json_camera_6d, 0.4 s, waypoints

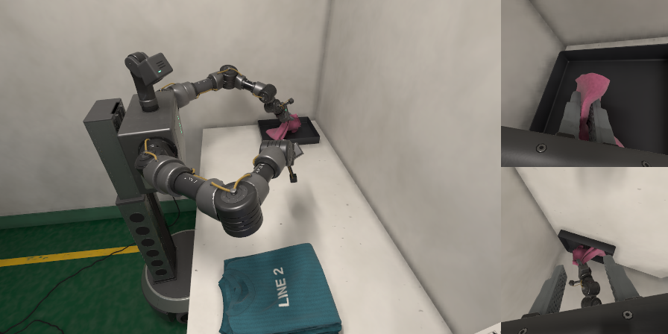R 157 -39 1029, 25 1 97, -83 52 21, 49. L 253 -304 1587, 63 16 76, 18 92 -34, 11. Base. Camera 875, -3 -79 -61
{"right": {"position": [0.157, -0.039, 1.029], "rotation": [0.502, 0.854, -0.136, -0.828, 0.520, 0.210], "gripper": 0.049}, "left": {"position": [0.253, -0.304, 1.587], "rotation": [0.759, -0.347, -0.551, 0.177, 0.924, -0.338], "gripper": 0.011}, "base": [0.000, 0.000, 0.000]}

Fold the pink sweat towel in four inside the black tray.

{"right": {"position": [0.157, -0.038, 1.029], "rotation": [0.502, 0.854, -0.136, -0.828, 0.520, 0.210], "gripper": 0.049}, "left": {"position": [0.274, -0.314, 1.613], "rotation": [0.762, -0.371, -0.531, 0.190, 0.911, -0.365], "gripper": 0.006}, "base": [0.000, 0.000, 0.000]}
